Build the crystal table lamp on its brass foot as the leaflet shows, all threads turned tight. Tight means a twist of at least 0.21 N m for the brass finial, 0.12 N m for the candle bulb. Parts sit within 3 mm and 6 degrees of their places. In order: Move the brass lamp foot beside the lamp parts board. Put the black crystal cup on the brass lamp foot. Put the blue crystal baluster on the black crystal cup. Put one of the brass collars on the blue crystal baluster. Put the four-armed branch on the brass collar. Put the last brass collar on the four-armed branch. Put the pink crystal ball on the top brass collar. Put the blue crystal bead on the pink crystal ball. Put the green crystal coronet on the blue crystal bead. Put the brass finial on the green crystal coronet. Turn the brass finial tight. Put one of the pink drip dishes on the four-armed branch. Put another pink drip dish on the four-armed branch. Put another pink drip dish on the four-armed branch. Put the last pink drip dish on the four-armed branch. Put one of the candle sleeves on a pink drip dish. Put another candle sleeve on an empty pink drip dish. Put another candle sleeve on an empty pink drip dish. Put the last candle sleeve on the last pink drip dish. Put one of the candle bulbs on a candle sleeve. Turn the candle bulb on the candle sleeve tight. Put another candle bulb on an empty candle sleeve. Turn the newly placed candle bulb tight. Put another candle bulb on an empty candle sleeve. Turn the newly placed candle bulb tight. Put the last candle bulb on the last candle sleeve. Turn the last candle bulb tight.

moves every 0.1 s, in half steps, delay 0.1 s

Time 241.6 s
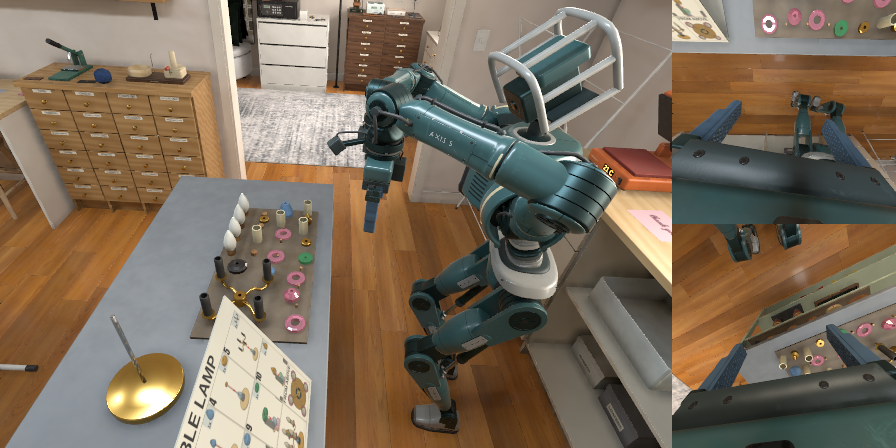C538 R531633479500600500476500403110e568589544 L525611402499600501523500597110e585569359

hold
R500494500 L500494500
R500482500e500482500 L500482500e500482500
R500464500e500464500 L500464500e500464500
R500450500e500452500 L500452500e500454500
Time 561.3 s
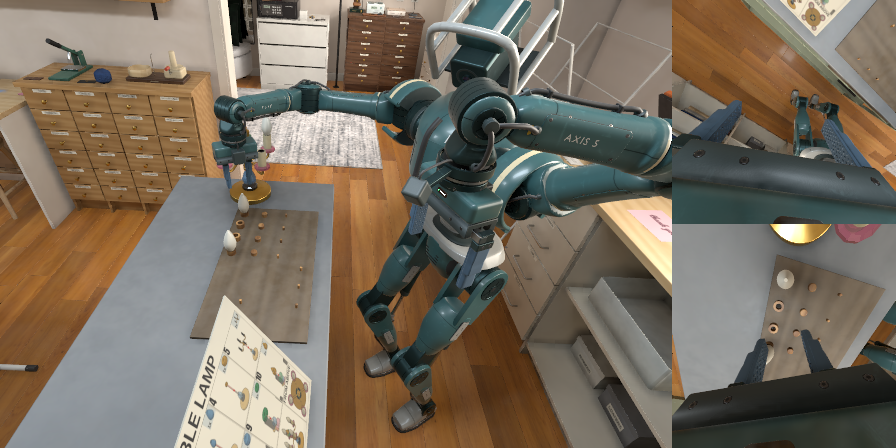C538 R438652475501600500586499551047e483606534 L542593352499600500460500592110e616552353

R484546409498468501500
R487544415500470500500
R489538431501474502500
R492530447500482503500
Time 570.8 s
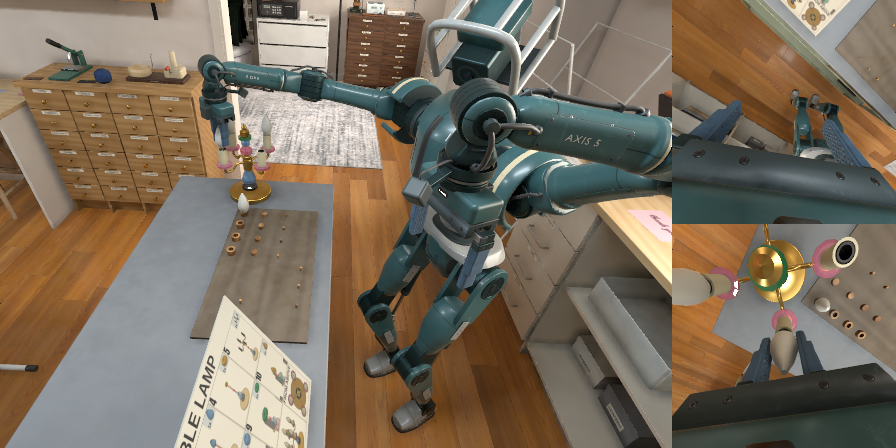C538 R420636518500600500572500431042e487598546 L542593352499600500460499592110e617551353

R500502500500500500500
R500500500500494500500
R500500500500456500500
R500498500500416500500
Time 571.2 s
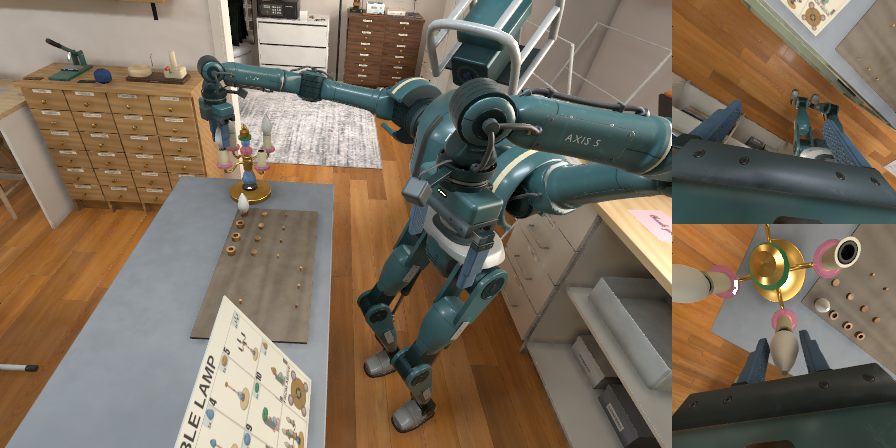C538 R420637518500600500580500440042e487598546 L542593352499600500460499592110e617551353

R500500500500396500500
R500500500498394501500
R500500500498394501500
R498500501501392502500
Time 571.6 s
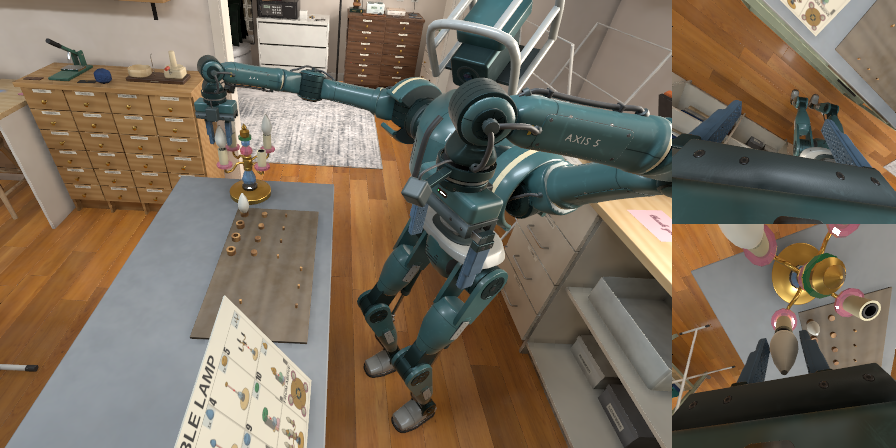C538 R420636518500600500599500512042e487597546 L542593352499600500460499592110e617551353

R500500500501392502500
R500500500500394500500
R500500500500392500500
R500500500500392500500
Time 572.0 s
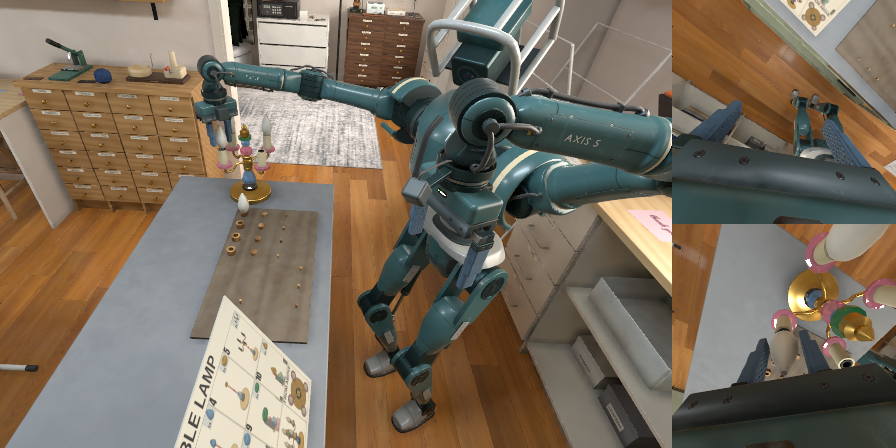C538 R420636518500600500562500578042e487597546 L542593352499600500460499592110e617551353

R500500500498394501500
R500500500498394501500
R500500500501392502500
R500500500501392502500
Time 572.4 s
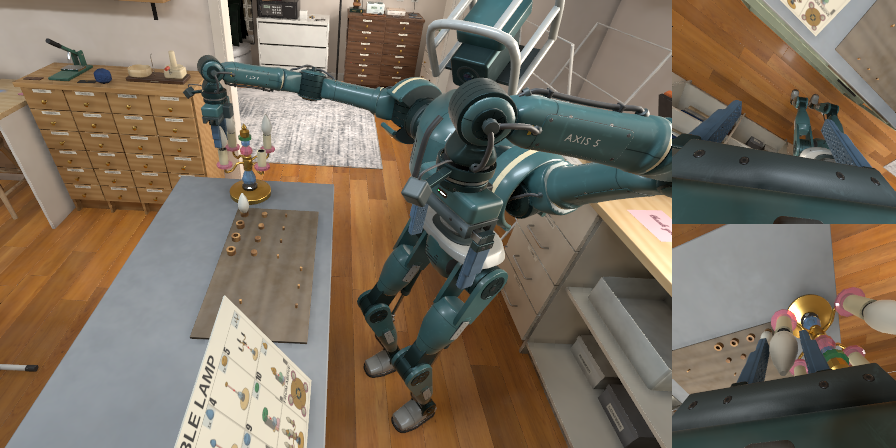C538 R420637518500600500489500599042e487597546 L542593352499600500460499592110e617551353

R500498500500392500500
R500500500500394500500
R500500500500394500500
R500500500498392501500
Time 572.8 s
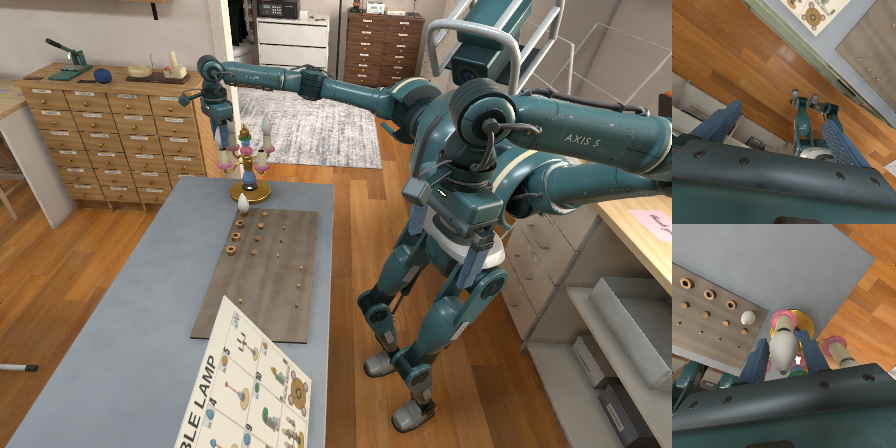C538 R420637518500600500423500563042e487597546 L542593352499600500460499592110e617551353

R500500500498394501500
R500500500500394500500
R500500500501392502500
R500500500501392502500
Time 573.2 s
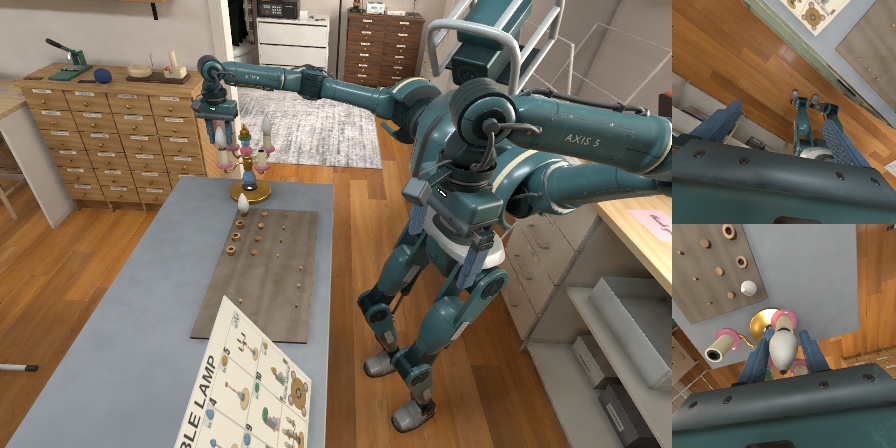C538 R420636517500600500400500490042e487596546 L542593352499600500460499592110e617551353

R500500500500394500500
R500500500500394500500
R500500500500394500500
R500500500500392500500
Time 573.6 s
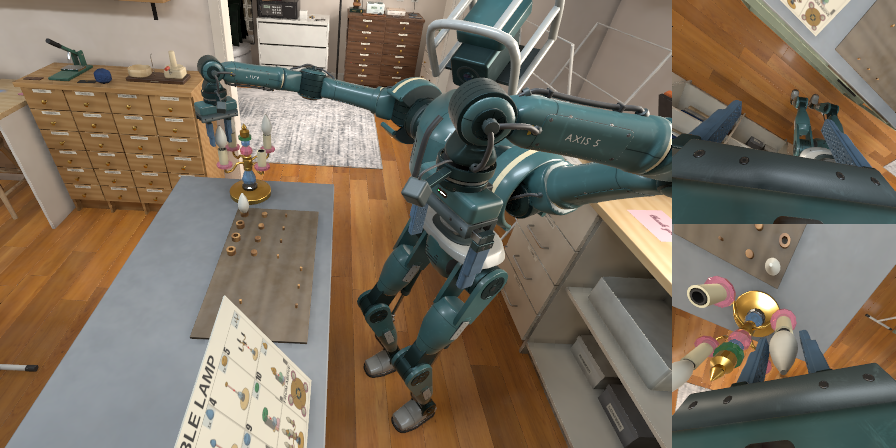C538 R420636518500600500435500424042e487596547 L542593352499600500460499592110e617551353

R500500500500392500500
R500500500500400500500
R500500500500436500500
hold
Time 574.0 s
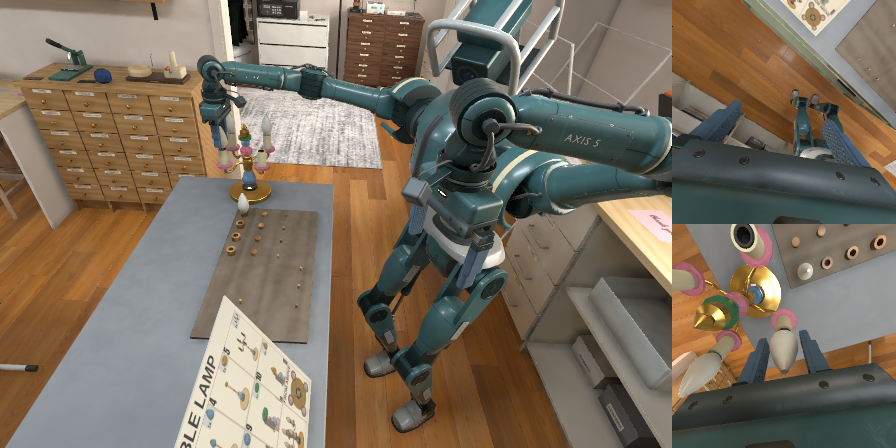C538 R420636518500600500496500400042e487596546 L542593352499600500460499592110e617551353

hold
R500500500500500500460
R500500500500500500460
R500500500500500500460
